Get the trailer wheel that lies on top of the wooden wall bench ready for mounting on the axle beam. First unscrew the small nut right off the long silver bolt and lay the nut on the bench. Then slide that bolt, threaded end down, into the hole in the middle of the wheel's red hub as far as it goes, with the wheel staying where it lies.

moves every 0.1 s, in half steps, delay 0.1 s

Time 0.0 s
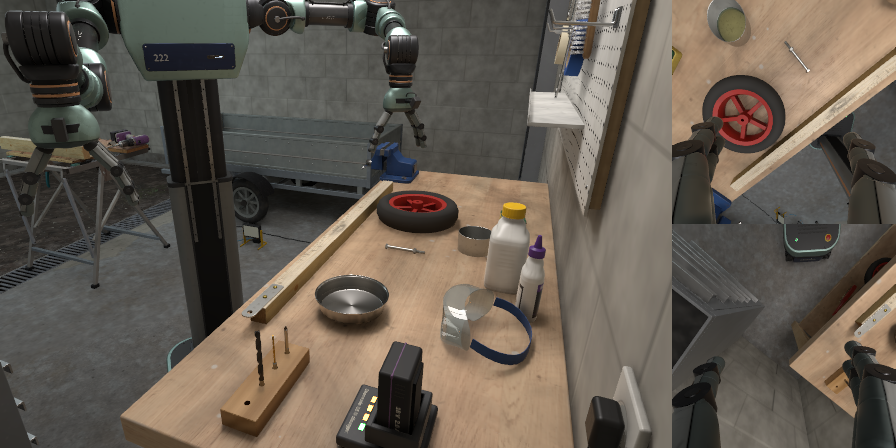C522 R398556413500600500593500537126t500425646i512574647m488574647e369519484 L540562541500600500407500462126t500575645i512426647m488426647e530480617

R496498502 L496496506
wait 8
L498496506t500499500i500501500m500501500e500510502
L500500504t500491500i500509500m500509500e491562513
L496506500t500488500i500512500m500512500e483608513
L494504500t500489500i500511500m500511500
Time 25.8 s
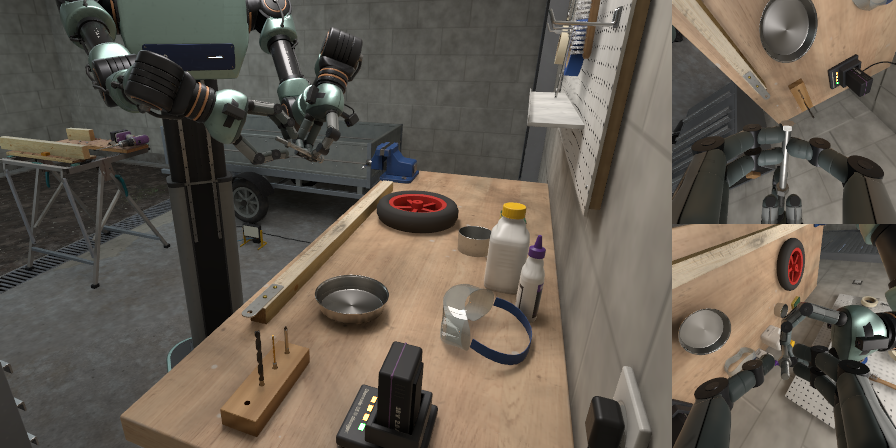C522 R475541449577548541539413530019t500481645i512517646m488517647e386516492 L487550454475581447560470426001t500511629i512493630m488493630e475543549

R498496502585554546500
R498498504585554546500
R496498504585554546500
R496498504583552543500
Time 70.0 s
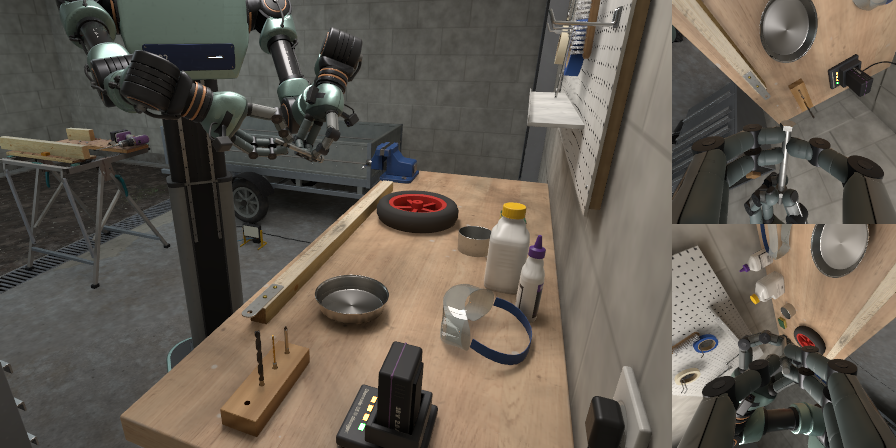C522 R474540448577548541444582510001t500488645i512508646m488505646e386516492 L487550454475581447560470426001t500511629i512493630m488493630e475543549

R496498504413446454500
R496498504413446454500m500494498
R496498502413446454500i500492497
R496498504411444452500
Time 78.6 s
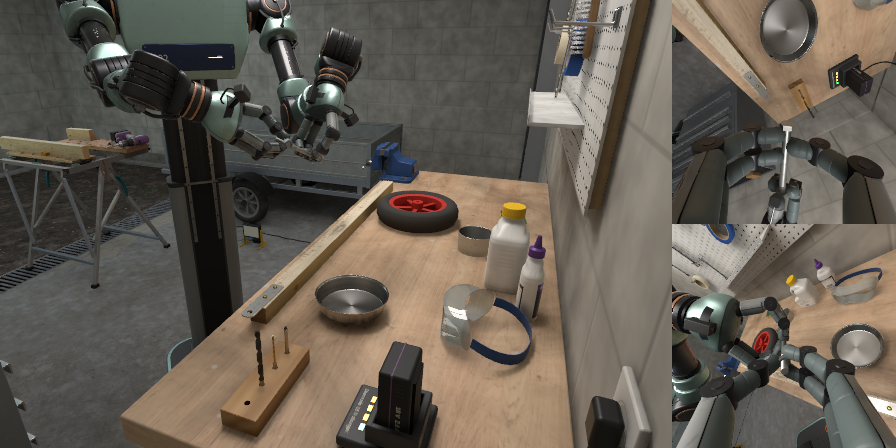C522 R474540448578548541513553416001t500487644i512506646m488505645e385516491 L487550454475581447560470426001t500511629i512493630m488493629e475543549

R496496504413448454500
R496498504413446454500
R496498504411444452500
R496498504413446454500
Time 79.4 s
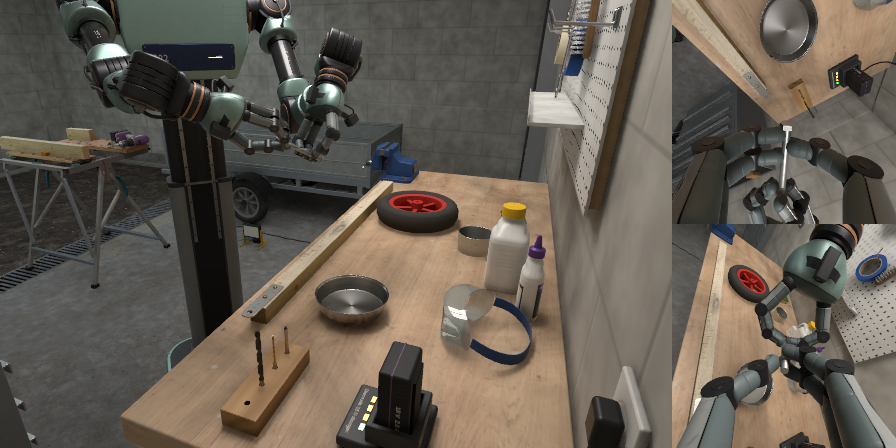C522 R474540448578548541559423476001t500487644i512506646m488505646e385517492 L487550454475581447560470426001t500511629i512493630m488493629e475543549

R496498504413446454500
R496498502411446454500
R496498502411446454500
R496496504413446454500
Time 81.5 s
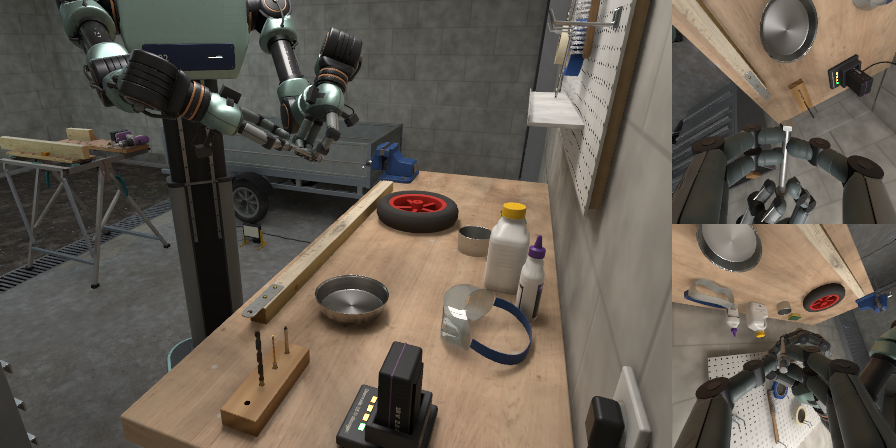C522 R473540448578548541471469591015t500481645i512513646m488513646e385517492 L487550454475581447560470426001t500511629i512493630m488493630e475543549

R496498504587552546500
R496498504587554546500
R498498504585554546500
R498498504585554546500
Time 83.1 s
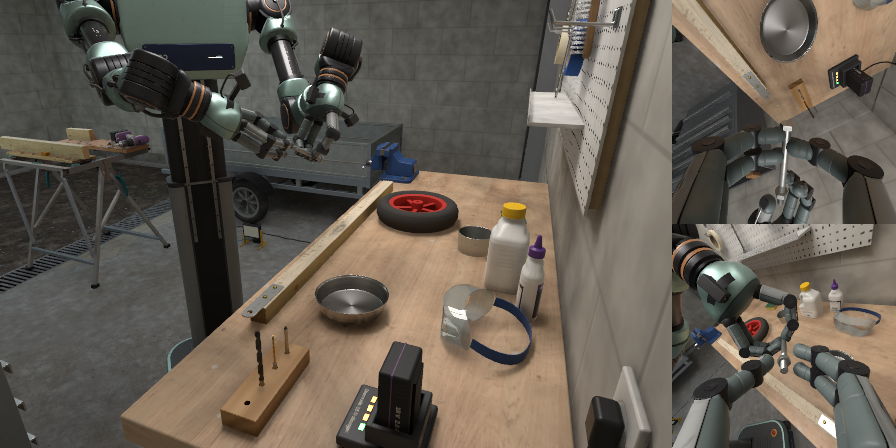C522 R473540448577548542513552416020t500481645i512518646m488518647e386515491 L487550454475581447560470426001t500511629i512493630m488493630e475543549

R498496504585554546500
R498498504585554546500
R498496504587554546500
R496498504589554546500
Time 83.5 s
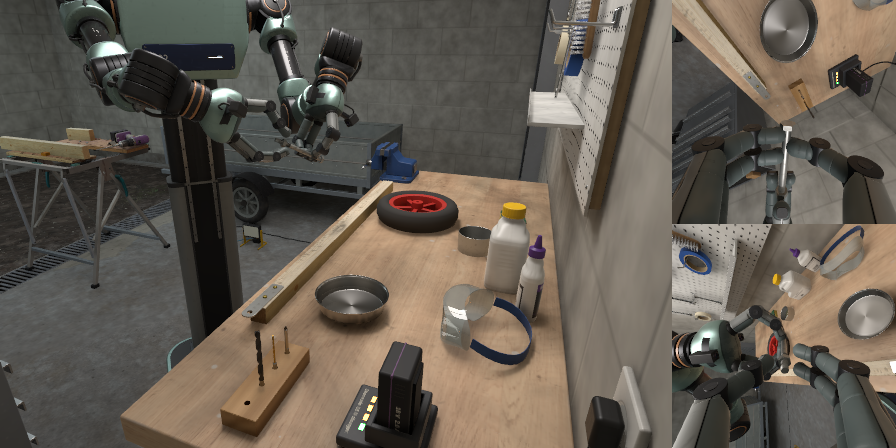C522 R474540448577548542462587469020t500481645i512518646m488518647e386515491 L487550454475581447560470426001t500511629i512493630m488493630e475543549

R496498504587554546500
R496498504585554546500
R498498504585554548500
R498496504587554548500
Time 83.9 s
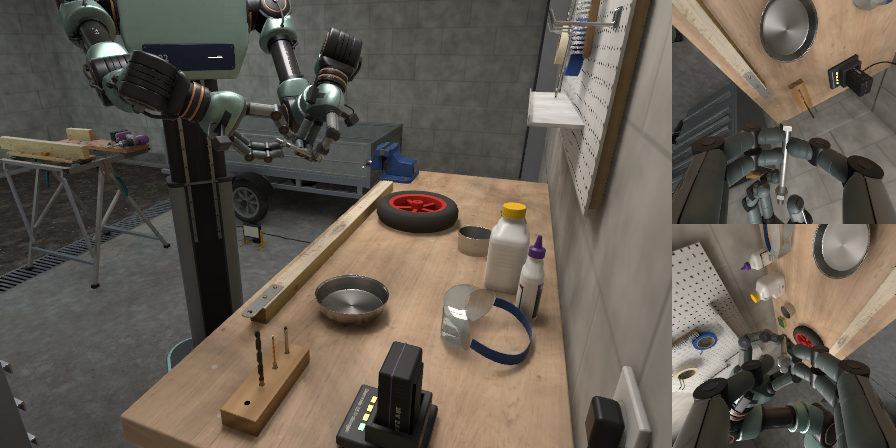C522 R473540448577548542437563545020t500481645i512518646m488518647e385516491 L487550454475581447560470426001t500511629i512493630m488493630e475543549

R498496504560538532500
R496498504525516514500
hold
hold
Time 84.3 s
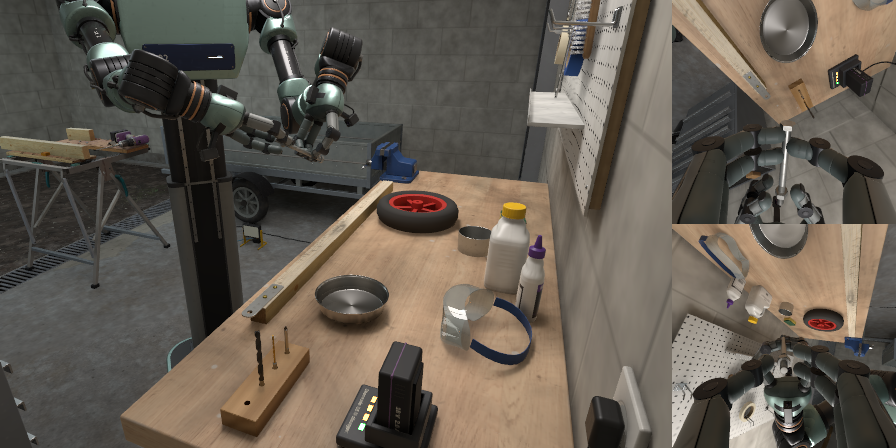C522 R473540448577548541441529575020t500481645i512518646m488518647e385516491 L487550454475581447560470426001t500511629i512493630m488493630e475543549

Rt500504501i500495500m500495500
R498498504498498498500 Lt500486490m500512493
Rt500504500m500495500
Rt500506500i500495500m500494500
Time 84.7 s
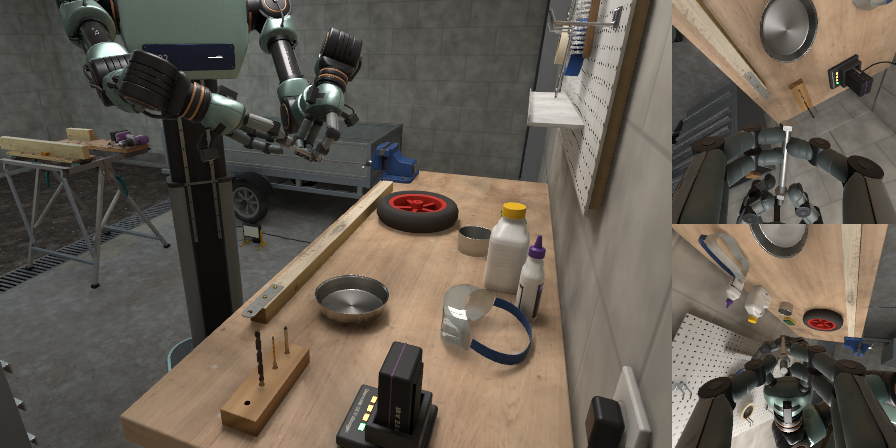C522 R473540448577548542441531575012t500484646i512514647m488513647e385516491 L487550454475581447560470426001t500511629i512493630m488493630e475543549

R498498504498498498500t500506500i500495500m500495500
R496496504496498498500t500501500i500495500m500494500
Rt500498500i500498500m500494500
R498498506498498500500t500504498i500498499m500498499
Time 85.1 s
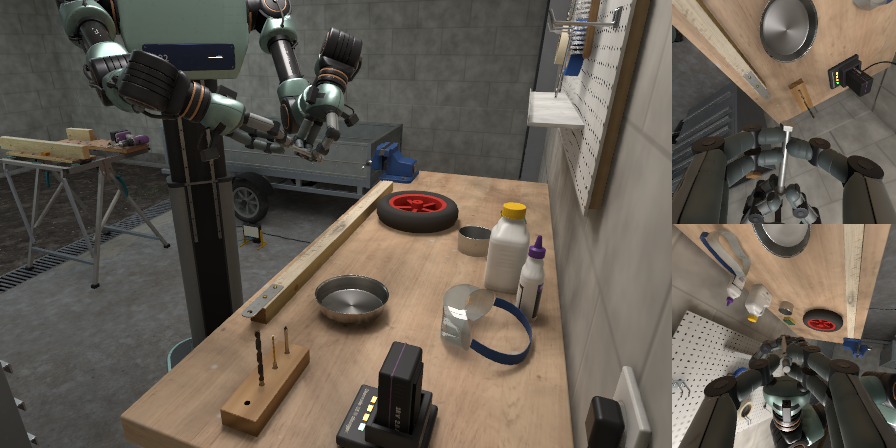C522 R473540448577548542440532574006t500486646i512510647m488508647e385516491 L487550454475581447560470426001t500511629i512494630m488493630e475543549

R498498506494496498500t500511496i500497498m500497498
R498498504485492491500t500512496i500496498
R496498504457474477500t500509497i500495498m500497498
R496496504428456461500i500494497m500496498
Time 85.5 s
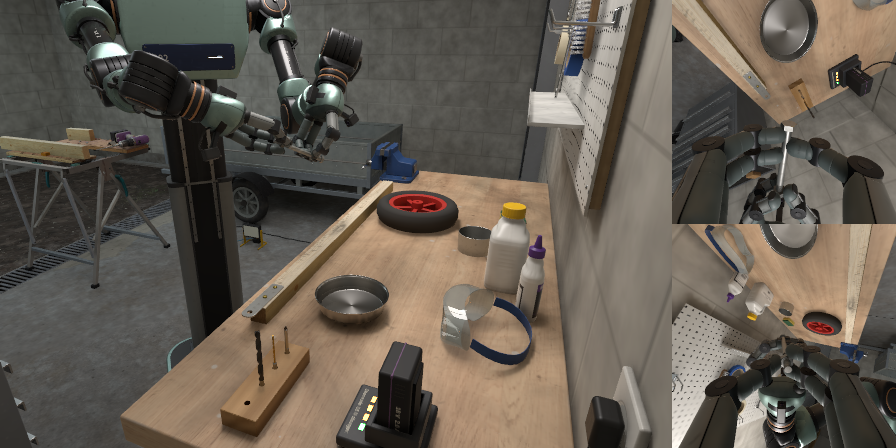C522 R473540448577548542437549561002t500490645i512510646m488507646e385516491 L487550455475581447560470426001t500511629i512494629m488493630e475543549

R496498504417448455500i500493497
R496498504413446454500t500509496i500492497m500495498
R496496502411446454500t500510496i500492497m500494498
R498496504413446452500
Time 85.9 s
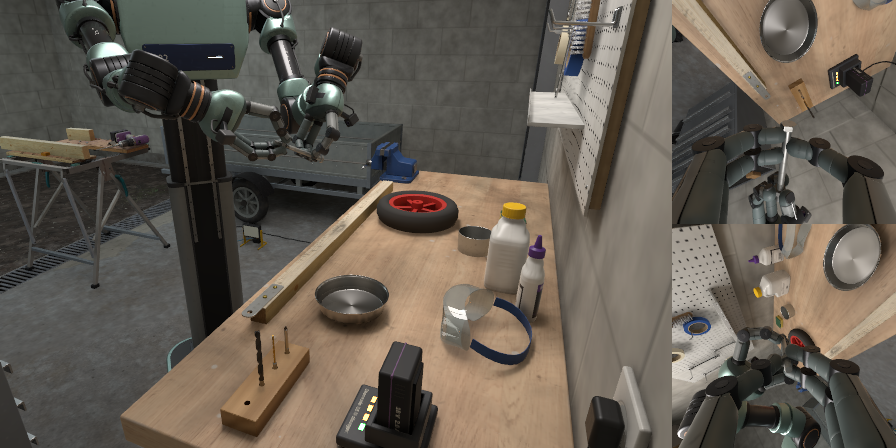C522 R473540448577548542451587490001t500490645i512510646m488507646e385516491 L487550454475581447560470426001t500511629i512494629m488493630e475543549

R498496504413446452500i500491497
R496498504411446452500m500494497
R496498504413446454500
R496496504411446454500
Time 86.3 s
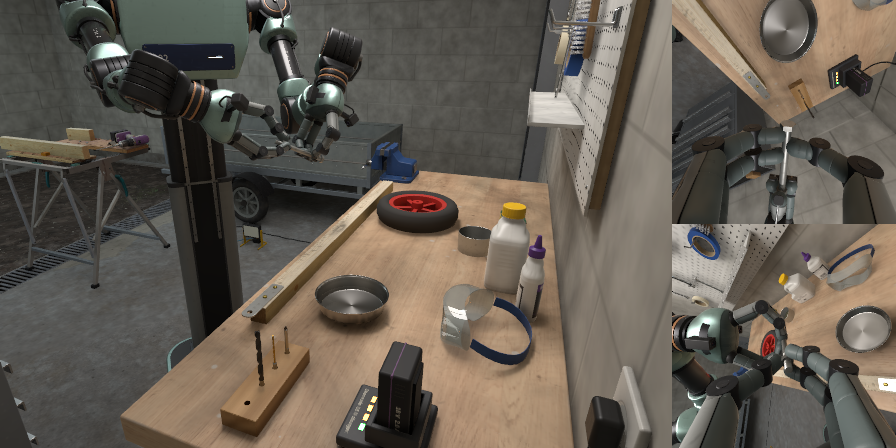C522 R473540448577548542498567425001t500490645i512509646m488507646e385516491 L487550454475581447560470426000t500511629i512494629m488493630e475543549

R498496502413446454500
R498498504413446454500
R496498504411444452500
R496498504415446454500
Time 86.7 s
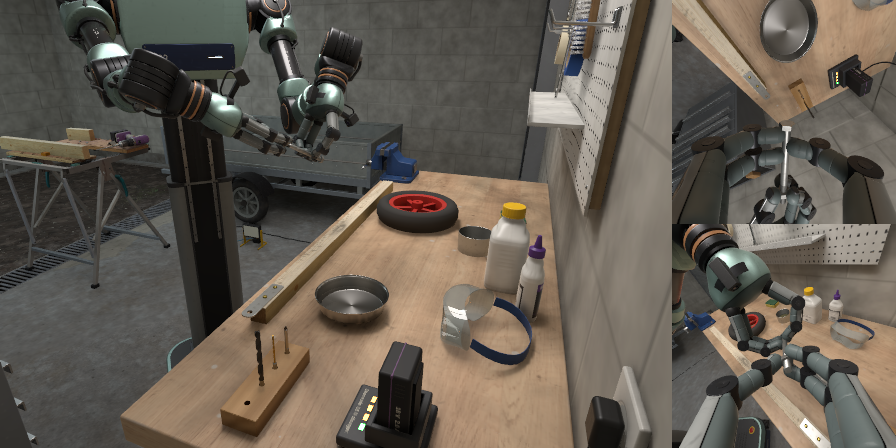C522 R473540448577549541547501412001t500490645i512509646m488506646e385517492 L487550454475581447560470426000t500511629i512493630m488493630e475543549

R496496502413446454500
R498496504411444452500
R498498504413446452500
R496498504413446452500
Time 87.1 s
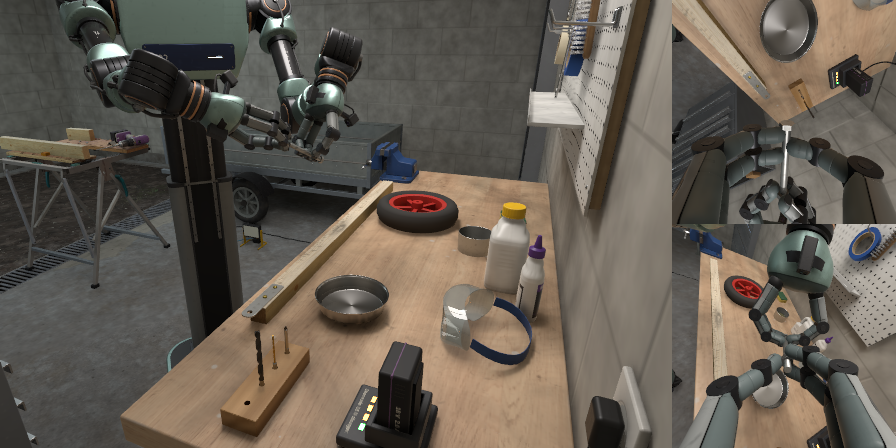C522 R473540448577548541563434458001t500490645i512509646m488506646e385517492 L487550454475581447560470426000t500511629i512493630m488493630e475543549

R496498504413446454500
R498496504411446454500
R498496504413446454500
R496498504411444452500
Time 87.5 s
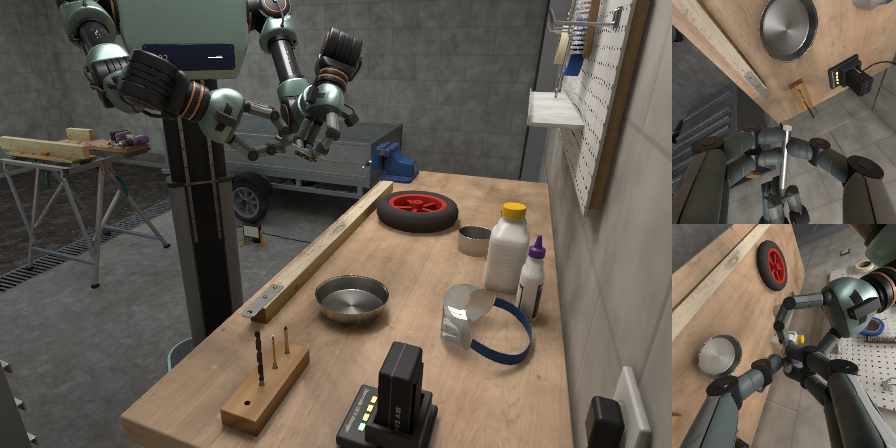C522 R473540448578548541537413533001t500490645i512509646m488506646e385517492 L487550455475581447560470426000t500511629i512493630m488493630e475543549

R496498504411444452500
R496498504411446452500
R496496504415448454500
R496496504415448454500
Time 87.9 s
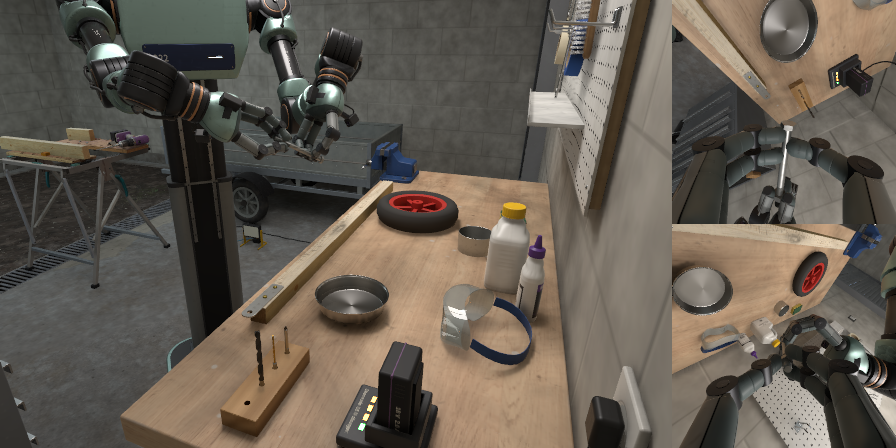C522 R473540448578547541484451586001t500490645i512509646m488506646e385517491 L487550455475581447560470426001t500511629i512494630m488493630e475543549

R498498504415448454500
R498498504438462468500
R496496504473484486500 Li500511493
Rt500508496i500493496m500497499
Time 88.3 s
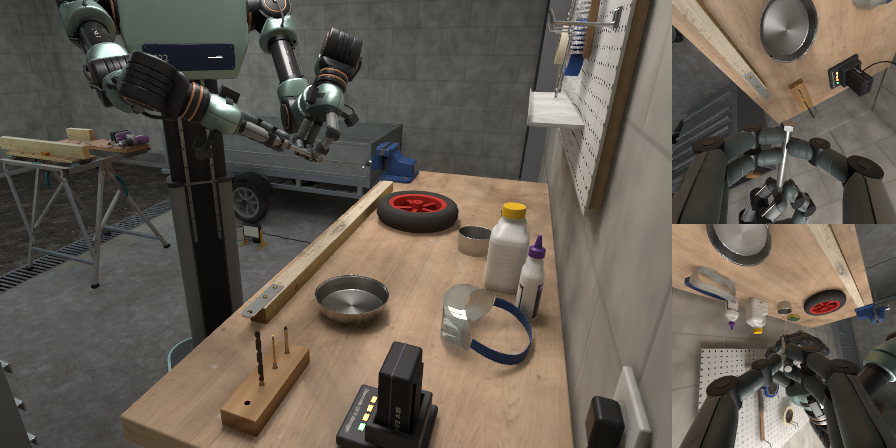C522 R473540448578548542454498589001t500490645i512509646m488506646e385516491 L487550455475581447560470426001t500511629i512494630m488493630e475543549

Rt500507497i500493497m500498499
Rt500506497i500494497
Rt500503499i500497499m500499500
R498498504502500502500t500501500i500501500m500499500
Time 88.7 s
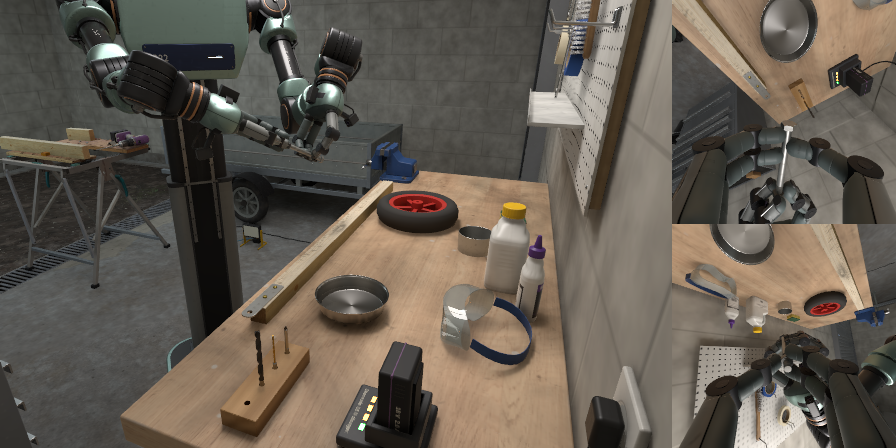C522 R473540448578547541454498589002t500489646i512509646m488507646e385517491 L487550455475581447560470426001t500511629i512494630m488493630e475543549

R498498504502502502500t500499500i500502500m500501500
R498498504502502502500t500498499i500503500m500503499
R496498504508504503500t500496499i500504500m500505499
R496496504514508505500t500493499i500508500m500510500
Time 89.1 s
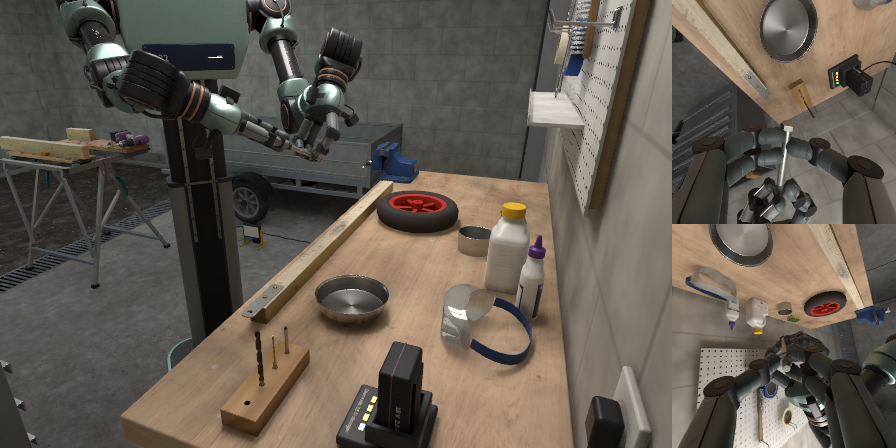C522 R473540448577548542456494589007t500486645i512512646m488509645e385516491 L487550455475581447560470426001t500511629i512494630m488493630e475543549

R496496504535522518500t500493500i500506500
R498498504564540534500t500496500m500506501
R498498504581550543500t500499500i500501500
R498498504587552546500t500501500
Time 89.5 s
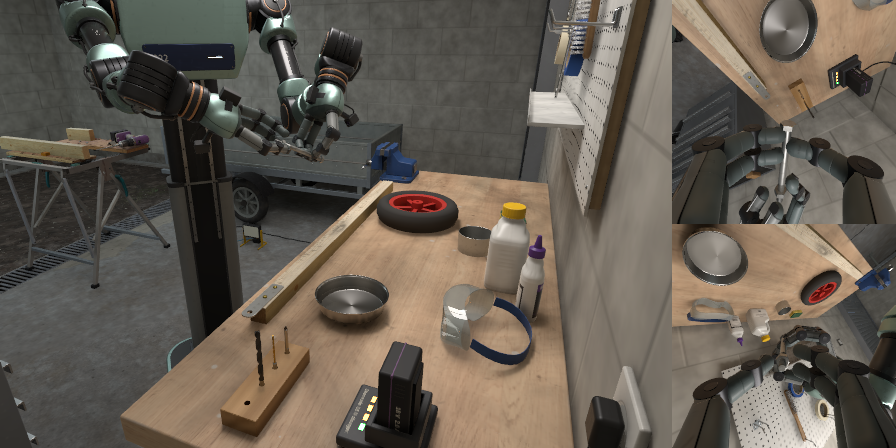C522 R473540448578548541486450585020t500480645i512518646m488517646e385517492 L487550454475581447560470426000t500511629i512494630m488493630e475543549

R498498504589552546500
R496496502587552546500
R496496502587554548500 Lm500513491
R496498504585554546500
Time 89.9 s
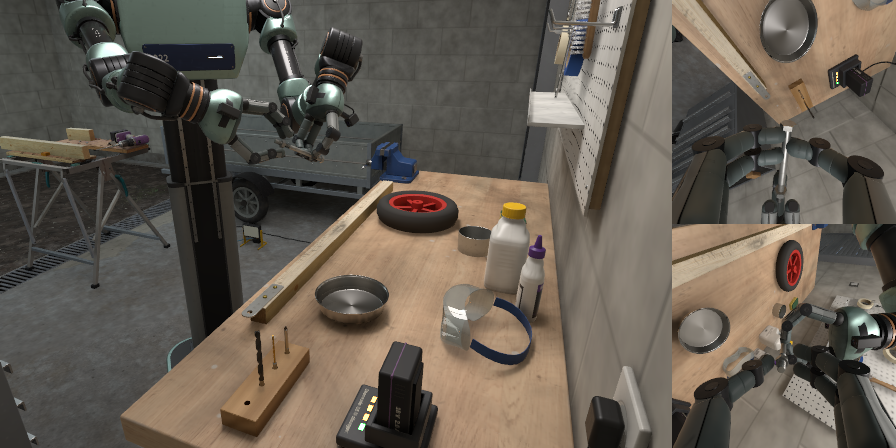C522 R473540447578547542537412531019t500481645i512518646m488517646e385516491 L487550454475581447560470426000t500511629i512494630m488493630e475543549

R498498506587554546500
R498496504589554546500
R498496504587552546500
R496498504587552546500
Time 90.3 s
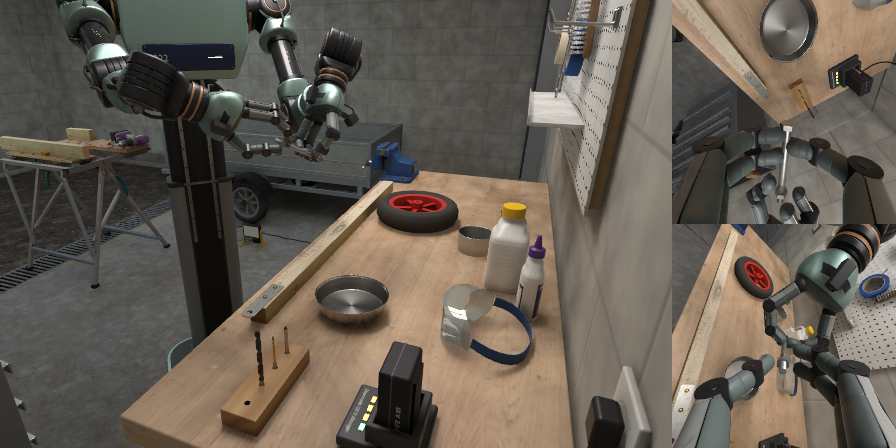C522 R473540448578547542563435456019t500481645i512518646m488517646e385516491 L487550455475581447560470426000t500511629i512494630m488493630e475543549

R496498504587554546500
R496498504587554548500
R498498504589554548500
R498498504587552546500
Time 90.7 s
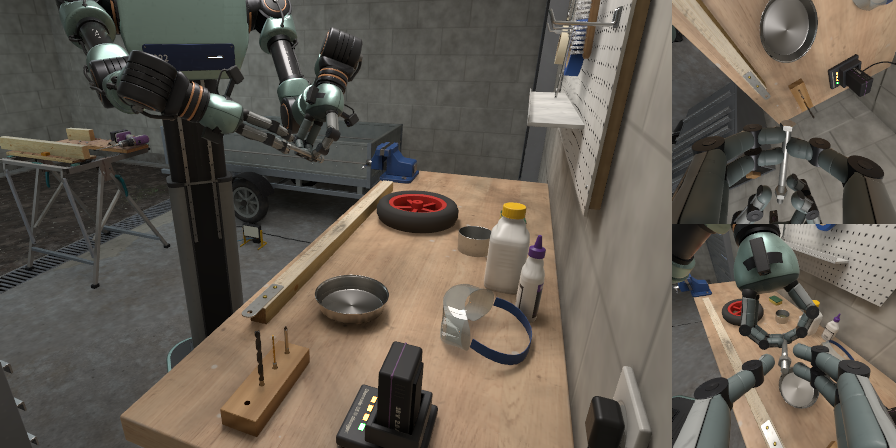C522 R473540448578548541545503411019t500481645i512518646m488517646e385517491 L487550454475581447560470426000t500511629i512494630m488493630e475543549

R498496504587554546500
R498496504585554546500
R498498504585554546500
R496498504587552546500
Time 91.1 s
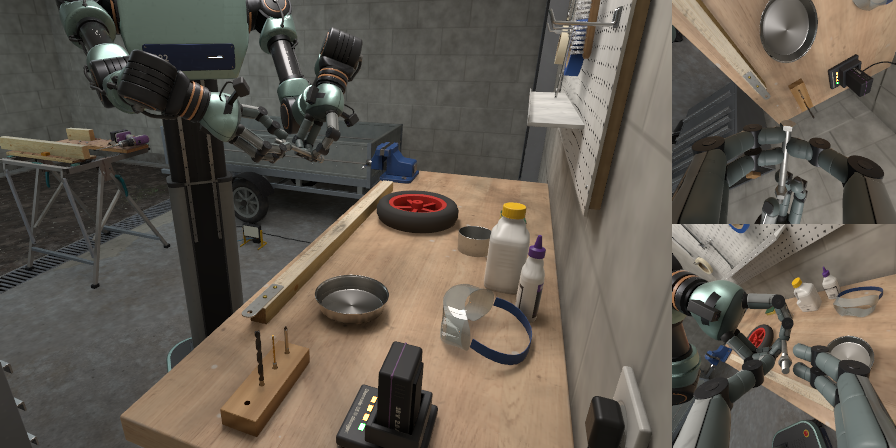C522 R473540448578548541497568427019t500481645i512518646m488517646e385517492 L487550454475581447560470426000t500511629i512494630m488493630e475543549

R496498504587554546500
R496496504587554546500
R498496504587552546500
R498498504587552546500
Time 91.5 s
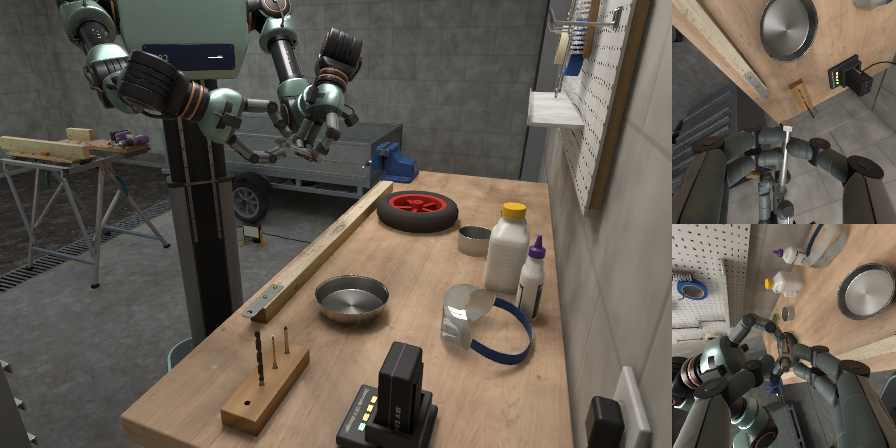C522 R473540448577548542451587493019t500481645i512518646m488517646e385516491 L487550454475581447560470426000t500511629i512494630m488493630e475543549

R498498504587554546500
R498498504587554546500
R498496504587554548500
R496496504570542539500
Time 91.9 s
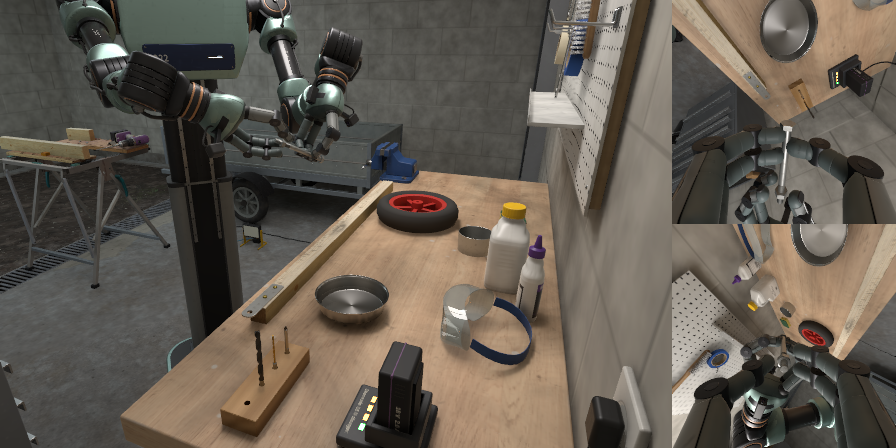C522 R473540448577548541438545564019t500481645i512518646m488517646e385516491 L487550454475581447560470426000t500511629i512494630m488493630e475543549

R496496504535522518500
hold
hold
R498498504t500503500i500497500m500497500
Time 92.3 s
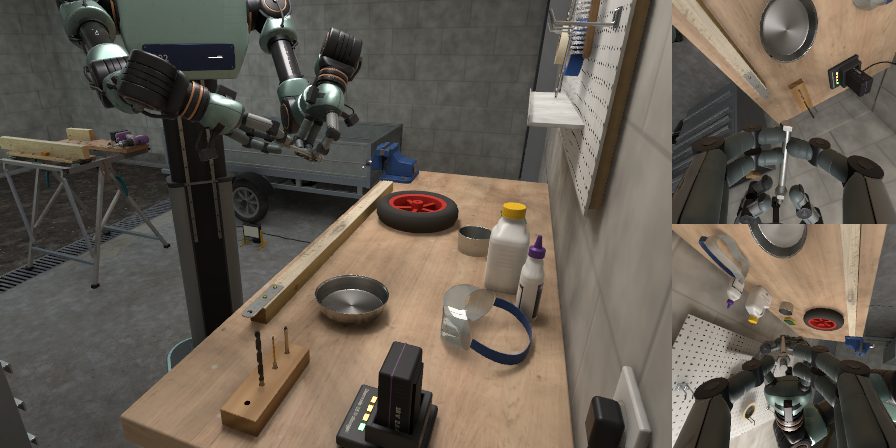C522 R473540448578548541442530576019t500481645i512518646m488517646e385517492 L487550454475581447560470426000t500511629i512494630m488493630e475543549

R498500504498498500500t500504500i500496500m500496500
Rt500504500i500496500m500496500
R498498502498498498500t500504500i500495500m500496500
R498496502496498498500t500499500i500495500m500496500
Ri500495500m500496500
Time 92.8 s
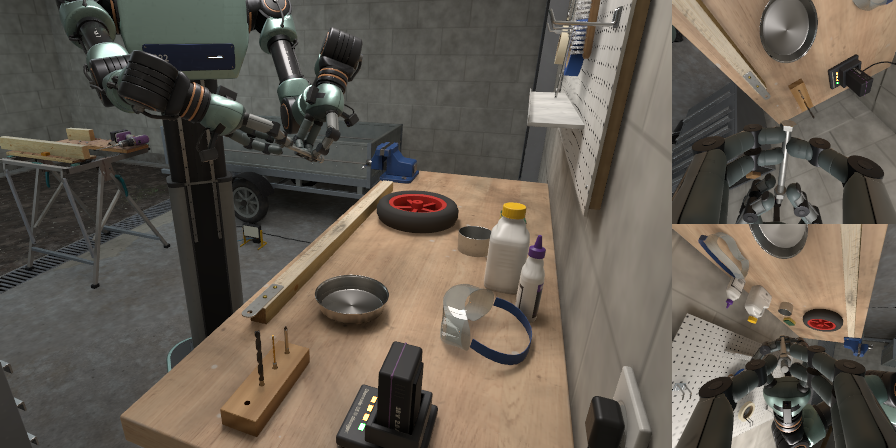C522 R473540447577548542441531574010t500485645i512513646m488513646e385516491 L487550455475581447560470426000t500511629i512494630m488493630e475543549

R498498506498498498500i500495500m500495500
R498498506496498498500i500495500m500495500
R498498504494498498500i500495500m500495500
R498498504486492493500t500501500i500499500m500499500
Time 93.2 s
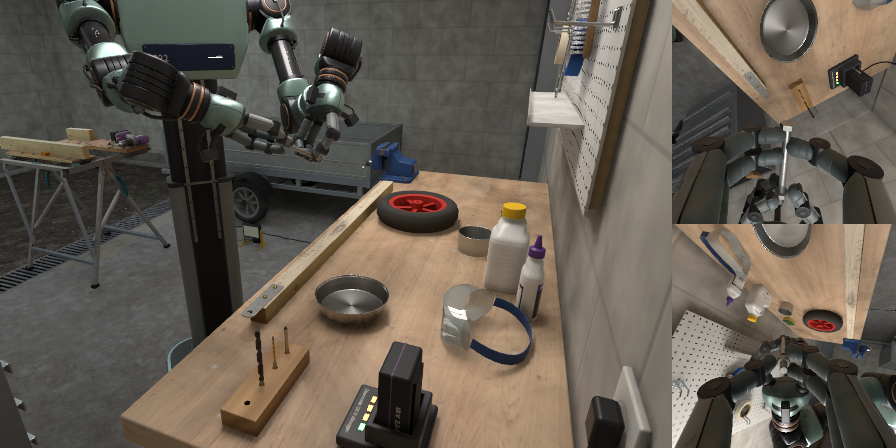C522 R473540448577548541440534573008t500483645i512508647m488508647e385516491 L487550454475581447560470426000t500511629i512494630m488493630e475543549

R496496504457474477500t500506498i500498498m500498498
R496496502430456461500t500510496i500495497m500496497
R496498502417448455500t500511496i500493497m500493497
R496496504415450456500
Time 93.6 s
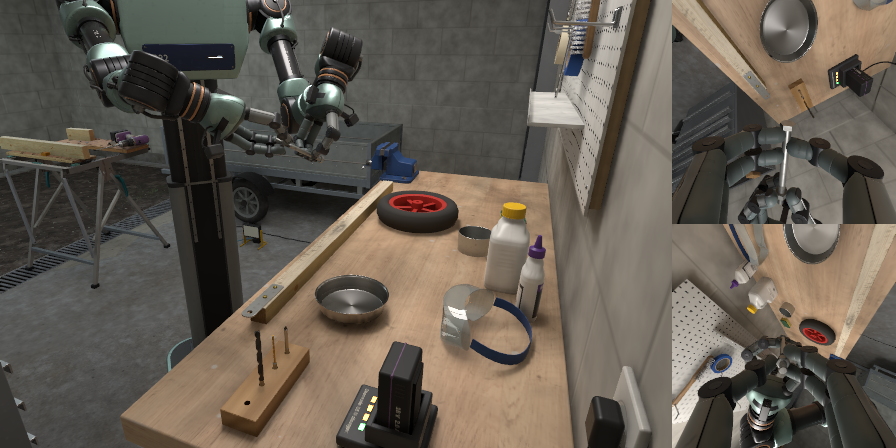C522 R473540448577548542437568538005t500485645i512507646m488507646e385516491 L487550454475581447560470426000t500511629i512494630m488493630e475543549

R496498504415450456500i500492497
R498498504413446454500m500493497
R496496504415446454500i500493497
R496496504415448454500t500508497
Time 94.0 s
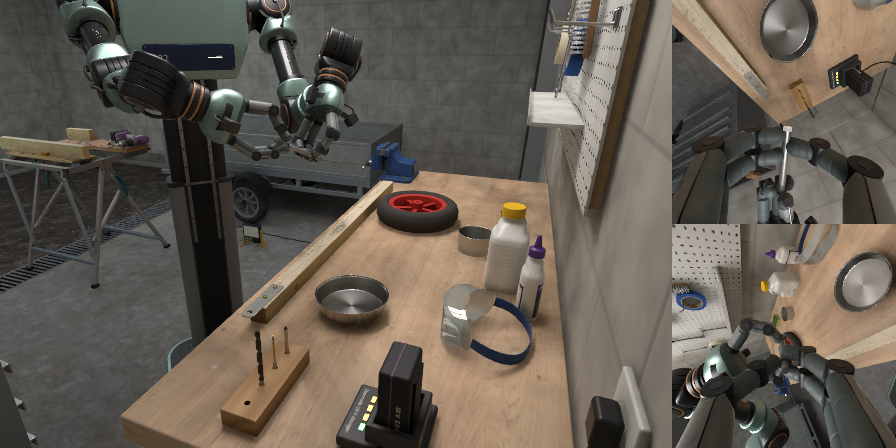C522 R473540448577548541465587465001t500487644i512505646m488505646e385516491 L487550455475581447560470426000t500511629i512494630m488493630e475543549

R496498502415448454500
R496498504413446454500
R496496504413446454500
R496496504415448454500
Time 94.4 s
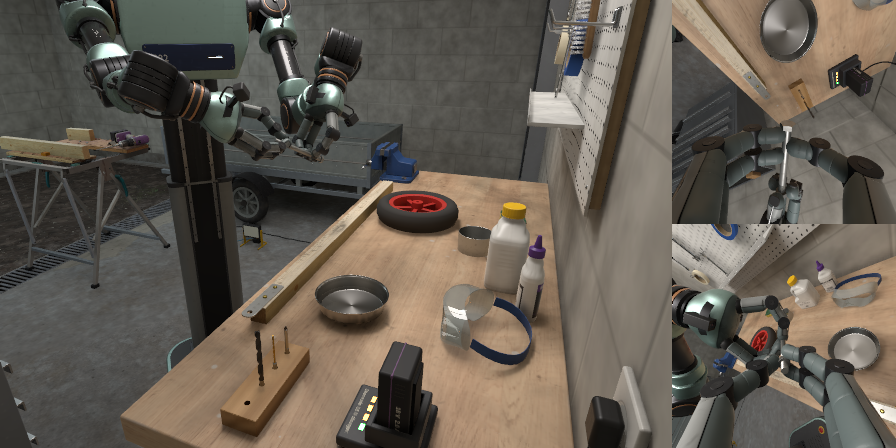C522 R473540448577548541515549414001t500487644i512505646m488505646e385517492 L487550454475581447560470426000t500511629i512494630m488493630e475543549

R496496504415448454500
R496498504413446454500
R496498502415446454500
R496498502415446454500
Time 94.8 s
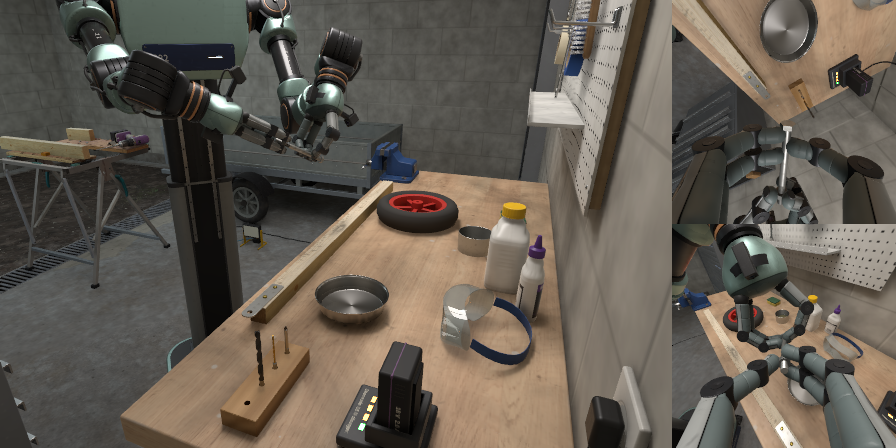C522 R473540448578548541556479420001t500487644i512505646m488505646e385516491 L487550454475581447560470426000t500511629i512494630m488493630e475543549

R496498504415448454500
R496496504413448454500
R496496504415448454500
R496498504415448454500
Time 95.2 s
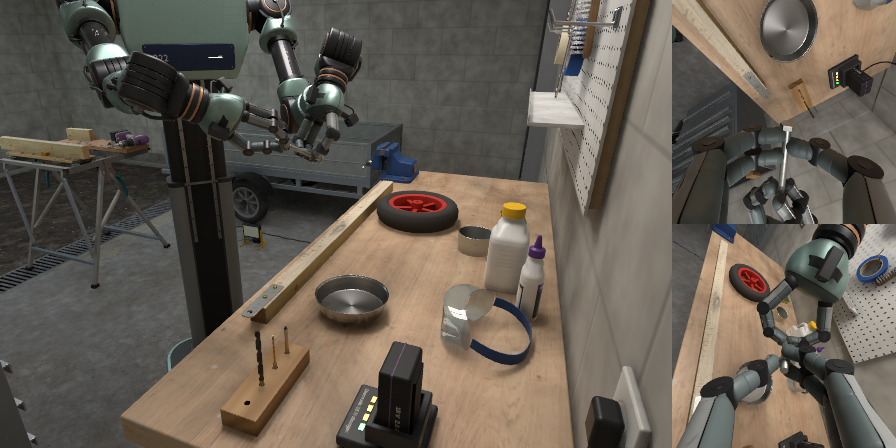C522 R473540447578548541559423477001t500487644i512505646m488505646e385517492 L487550454475581447560470426000t500511629i512494630m488493630e475543549

R496498502413446454500
R496498502413446454500
R496496504415448456500
R496496504413448454500
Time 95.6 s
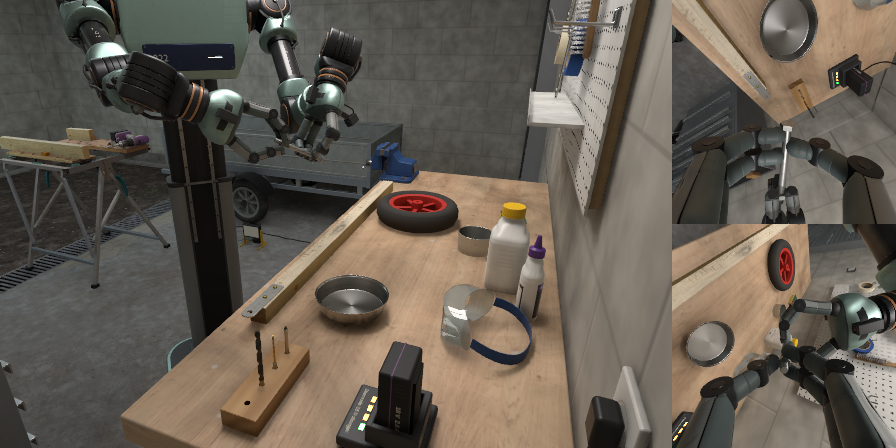C522 R473540447578547542524417550001t500487644i512505646m488505646e385516491 L487550454475581447560470426000t500511629i512494630m488493630e475543549

R498496504413448454500
R496496504415448454500
R496498504415446454500
R496498502419450457500
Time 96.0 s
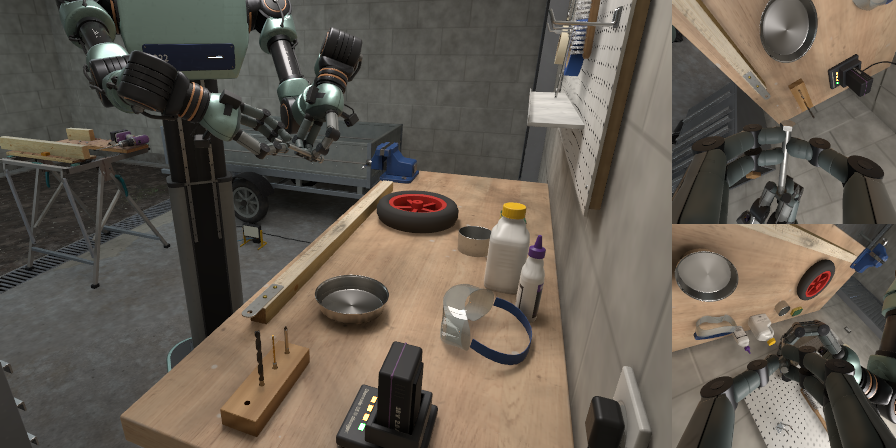C522 R473540448577547542473465590001t500487644i512505646m488505646e385516491 L487550455475581447560470426000t500511629i512494630m488493630e475543549

R496496502450470475500
R496498504481490491500
Rt500506498i500494498m500495498
Rt500507498
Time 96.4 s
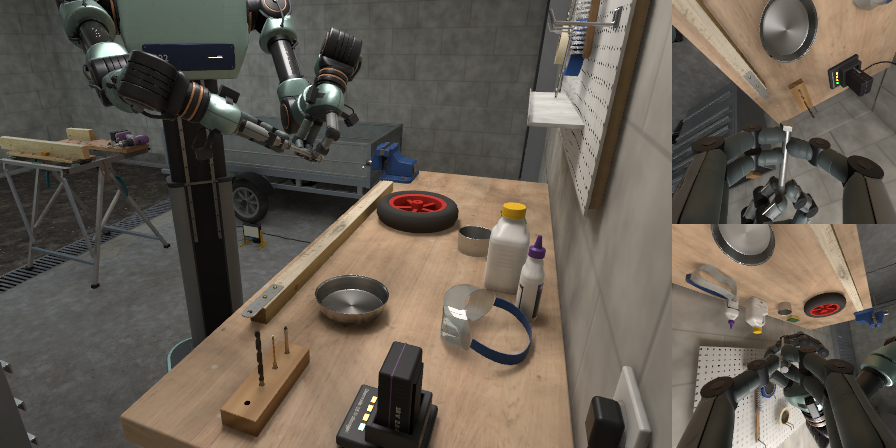C522 R473541447577548541453499588001t500487644i512505646m488505646e385516491 L487550454475581447560470426000t500511629i512494630m488493630e475543549

Rt500504499i500496499m500497499
Rt500502499i500499499m500499499
R498496504502500500500t500500499i500501500m500501500
R498496504504502502500t500498500i500502500m500502500
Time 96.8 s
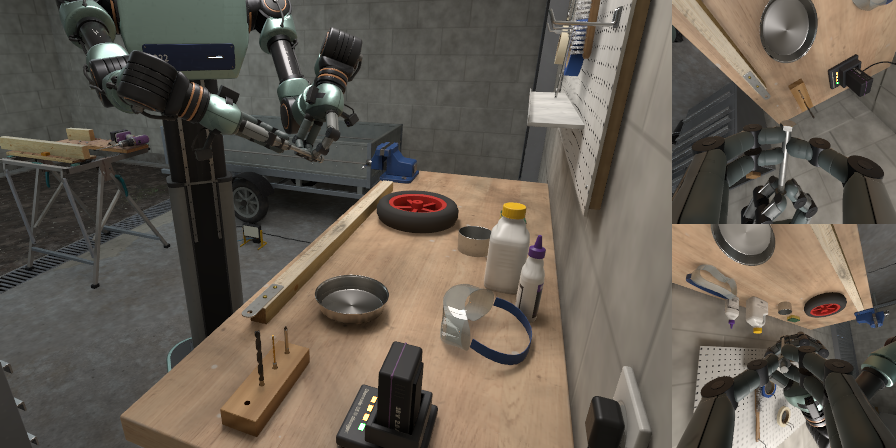C522 R473540447577548541454499589003t500486645i512506646m488506646e385516491 L487550454475581447560470426000t500511629i512494630m488493630e475543549

R496498504504504502500t500497500i500503500m500503500
R496498504508506505500t500496500i500504500m500504500
R498496504517510509500t500494500i500511500m500511500
R498496504545526523500t500496500i500509500
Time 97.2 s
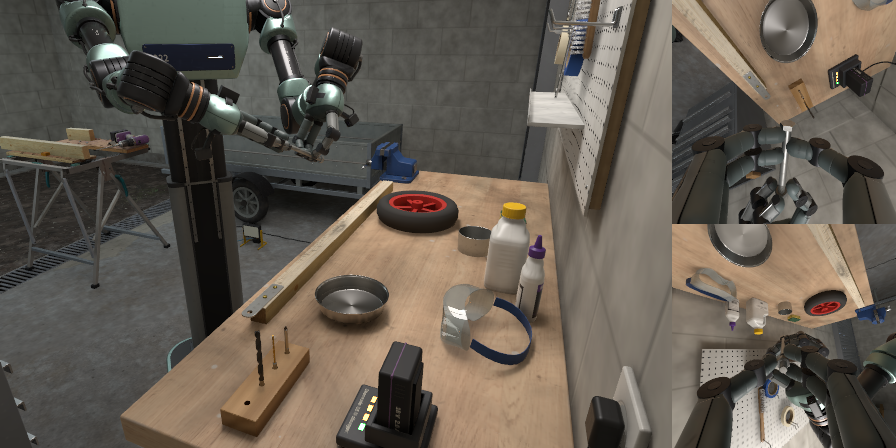C522 R473540447577548541457492590010t500482645i512509646m488509646e385516491 L487550454475581447560470426000t500511629i512494630m488493630e475543549

R498498504572544537500t500499500m500507500
R496498504585552546500t500502500
R496498504585554546500m500501500
R498496504585554546500m500500501
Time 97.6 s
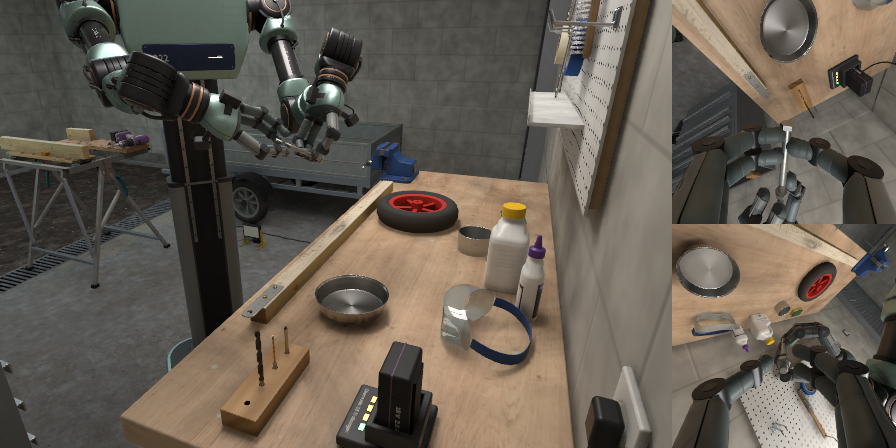C522 R473540447577548542496438578020t500481645i512517646m488518646e385517491 L487550454475581447560470426000t500511629i512494630m488493630e475543549

R498498504587554546500
R498498504587552546500
R496498504587554546500
R496496504585554546500
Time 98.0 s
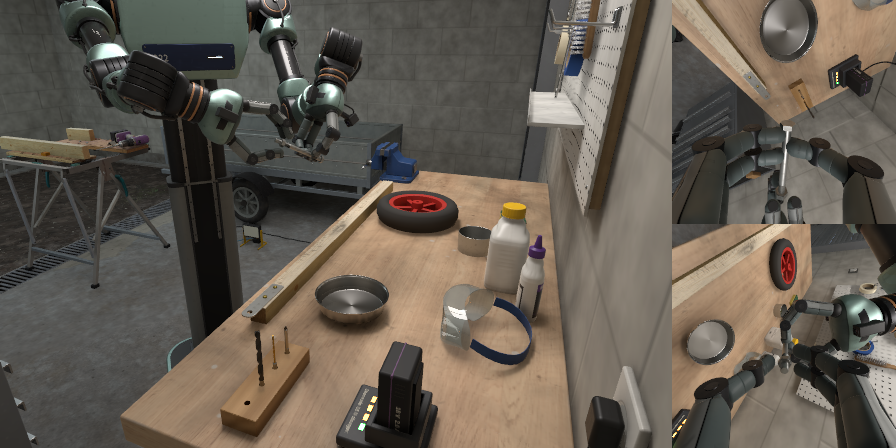C522 R473540447577548541545412517019t500482645i512517646m488518647e385517491 L487550455475581447560470426000t500511629i512494630m488493630e475543549

R498498504589554546500
R498496504589554546500
R496496504589554548500
R496498504589554548500
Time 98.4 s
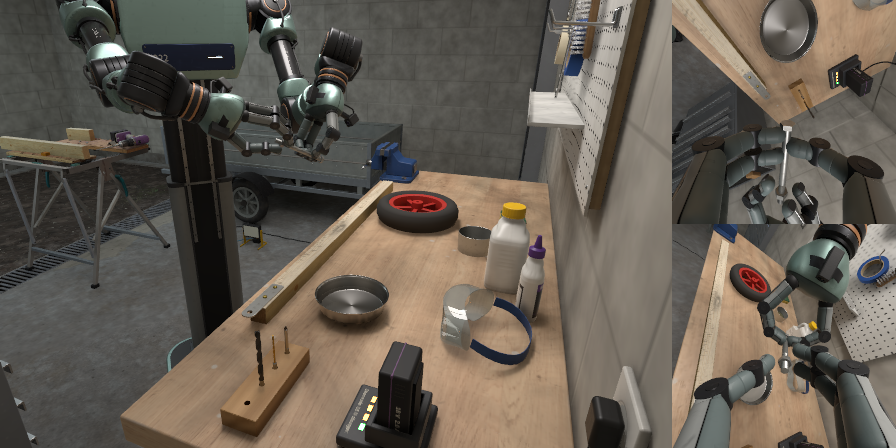C522 R473540447577548541563446444019t500482645i512517646m488518647e385516491 L487550454475581447560470426000t500511629i512494630m488493630e475543549

R498498504589556548500
R498496502587554546500
R498496504585554546500
R496498504587554548500
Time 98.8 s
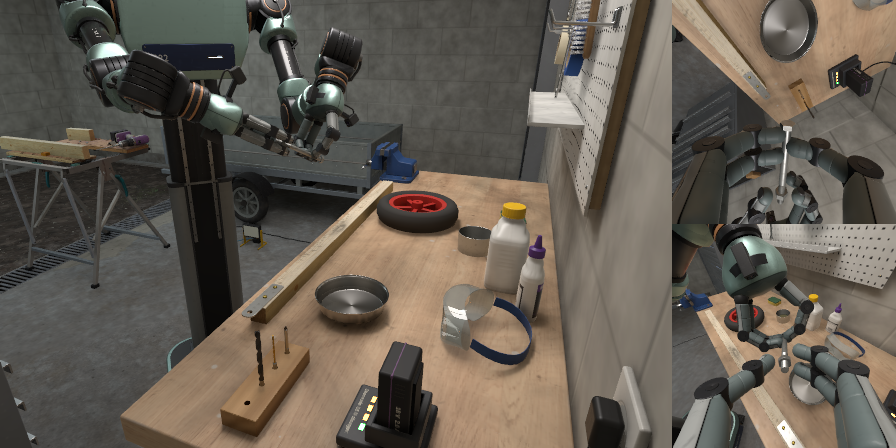C522 R473540447577548542538518409019t500482645i512517646m488518647e385516491 L487550454475581447560470426000t500511629i512494630m488493630e475543549

R496498504587554546500
R498496504585554546500
R498498504585554546500
R498498504587554546500
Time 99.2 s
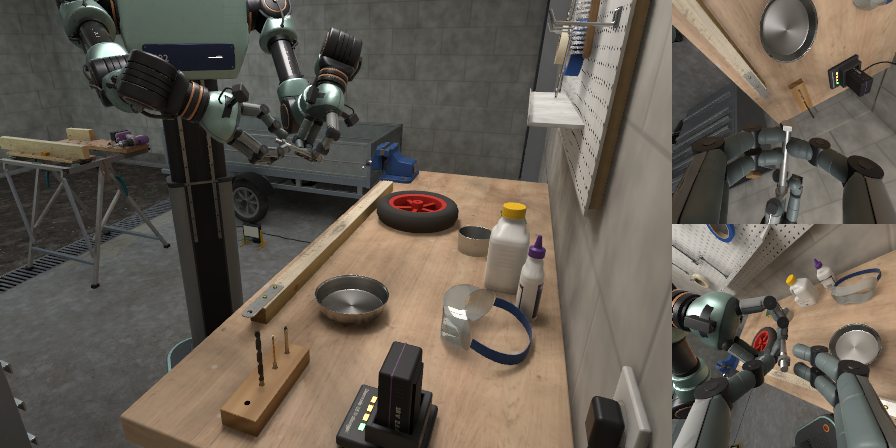C522 R473540447577548541486576437019t500482645i512517646m488518647e385516491 L487550454475581447560470426000t500511629i512494630m488493630e475543549

R496498504587554546500
R496496504587554546500
R496498504587554546500
R498498504587554546500
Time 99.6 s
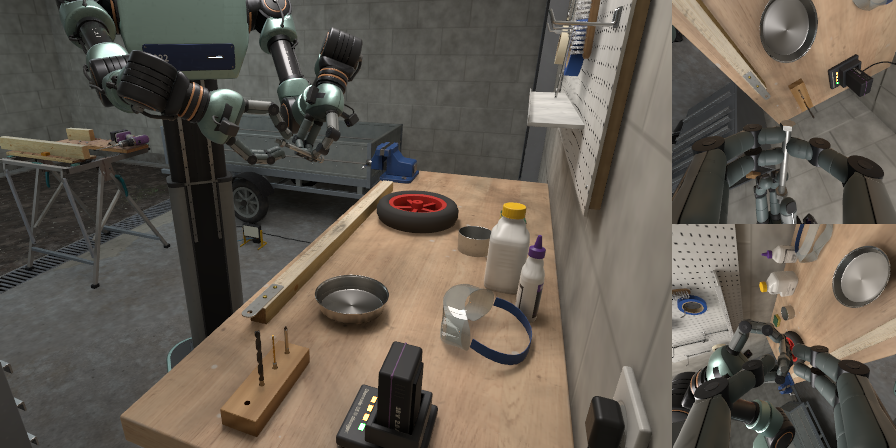C522 R473540447577548542444583508019t500482645i512517646m488518647e385516491 L487550454475581447560470426000t500511629i512494630m488493630e475543549

R498498504587554548500
R498496504587554546500
R498496504560538532500
R496498504527516514500
